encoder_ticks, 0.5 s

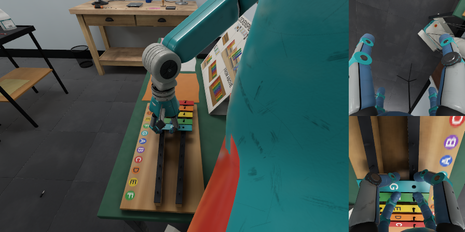R joints 31 63 -74 110 51 -63 78, 301 -336 56, 0 -2 -100, 95 -30 0, 36, tips 0 -25 122, 25 0 122, 0 24 122, -24 0 123. L joints 85 58 -52 88 -82 111 -40, 485 271 509, 0 -1 -100, 0 -100 1, 126, tips 0 73 123, 73 0 123, 0 -73 123, -73 0 123. Torso joints 647. Base. Head -60 45. Camera 117 -70 424, 35 -61 -71, -87 -50 0
2403,2770,1207,3305,2633,1329,2941,36,0,-25,122,25,0,122,0,24,122,-24,0,123,3015,2711,1453,3047,1111,3315,1594,126,0,73,123,73,0,123,0,-73,123,-73,0,123,647,0,0,2048,1365,2559

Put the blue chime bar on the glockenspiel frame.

2404,2773,1208,3309,2635,1327,2940,42,0,-28,122,28,0,122,0,28,122,-29,0,122,3015,2711,1453,3047,1111,3315,1594,126,0,73,123,73,0,123,0,-73,123,-73,0,123,647,0,0,2048,1365,2558
